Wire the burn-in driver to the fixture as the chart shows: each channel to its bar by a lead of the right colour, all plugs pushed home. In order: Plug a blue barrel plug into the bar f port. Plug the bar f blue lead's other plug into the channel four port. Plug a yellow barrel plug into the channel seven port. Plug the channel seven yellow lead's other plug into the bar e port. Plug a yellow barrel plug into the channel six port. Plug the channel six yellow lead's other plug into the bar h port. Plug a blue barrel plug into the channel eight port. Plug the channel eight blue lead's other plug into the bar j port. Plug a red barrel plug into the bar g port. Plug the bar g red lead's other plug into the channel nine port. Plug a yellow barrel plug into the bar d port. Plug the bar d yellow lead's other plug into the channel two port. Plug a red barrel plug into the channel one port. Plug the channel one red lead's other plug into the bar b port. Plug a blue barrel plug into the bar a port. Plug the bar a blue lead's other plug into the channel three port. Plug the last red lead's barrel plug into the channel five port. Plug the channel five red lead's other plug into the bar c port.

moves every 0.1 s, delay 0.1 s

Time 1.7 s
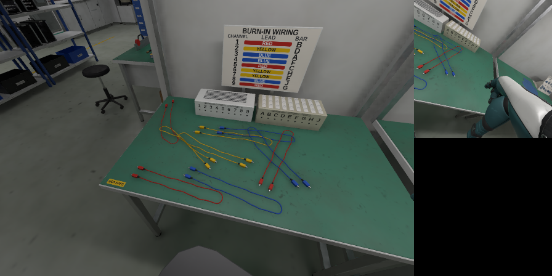C544 R604583284500600500550500586072t515488623i515606624m506544575r490540566l479539560e619587213 E531543

hold
hold
hold
E489500
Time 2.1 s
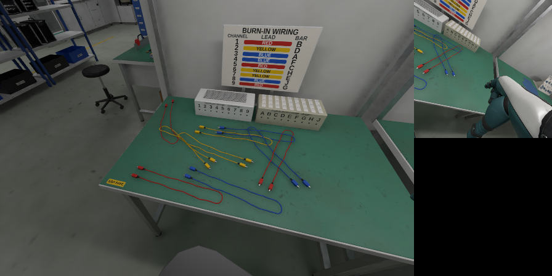C544 R603583284500600500551500586072t515488623i515606624m506544575r490540566l479539560e619587213 E531543

E465501
E431502
E398503
E373503
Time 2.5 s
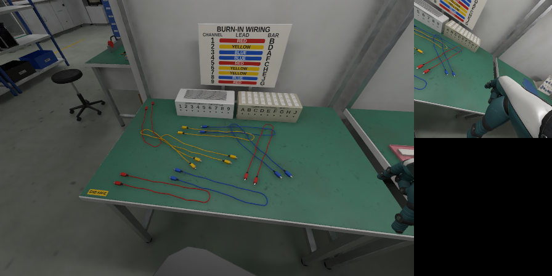C545 R590583305500600500530500596072t515488623i515606624m506544575r490540566l479539560e621587239 E518543

E361503
E364503
E382503
E413503
